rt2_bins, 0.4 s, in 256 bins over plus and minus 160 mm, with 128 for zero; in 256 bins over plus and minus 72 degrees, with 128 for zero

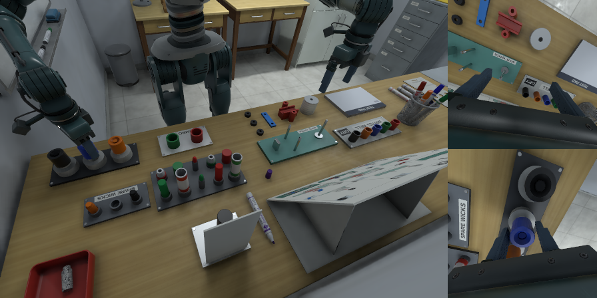R 262 -468 67, -1 0 -100, -94 -33 1, 48. L 480 270 178, 0 0 -100, 0 100 0, 110. Base. Camera 785 -370 531, -53 38 -75, 54 84 4

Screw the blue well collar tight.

0 128 128 128 128 128 128 188 128 128 128 128 128 128 0 128 128 128
